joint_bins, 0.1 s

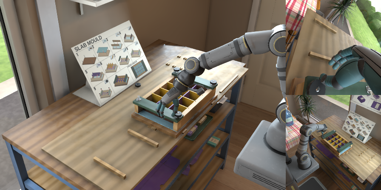R joints 2 14 19 110 37 33 -69, 465 192 117, 0 0 -100, 55 84 0, 27, tips 20 23 103, 20 63 105, 5 63 105. Torso joints 541. Base. Camera -43 1048 879, 49 -67 -56, -81 -59 -1

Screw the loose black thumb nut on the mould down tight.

131 125 128 132 131 129 123 95 126 127 128 128 128 128 128 128 128 128 128 128 128
